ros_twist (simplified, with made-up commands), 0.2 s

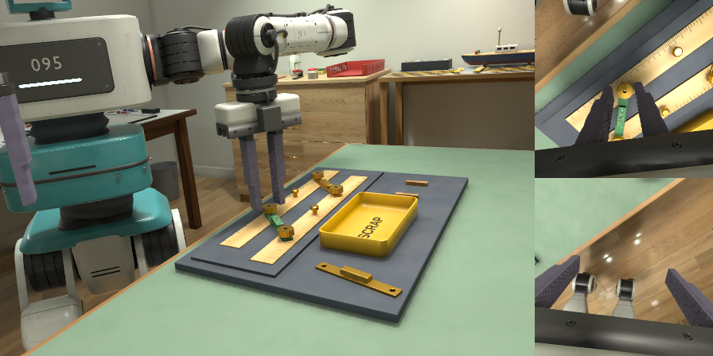R 484 -67 170, 0 0 -100, 0 -100 0, 128. L 335 314 51, 0 0 -100, -21 98 0, 32. Base. Camera 1011 135 307, -92 25 -30, 29 95 -10

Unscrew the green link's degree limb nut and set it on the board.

right_twist: {linear: {x: 0.000, y: 0.000, z: 0.000}, angular: {x: 0.00, y: 0.00, z: 0.00}}
right_gripper: {position: 0.128}
left_twist: {linear: {x: 0.000, y: 0.000, z: -0.012}, angular: {x: 0.00, y: 0.00, z: -2.12}}
left_gripper: {position: 0.032}
cmd_vel: {linear: {x: 0.000, y: 0.000}, angular: {z: 0.00}}
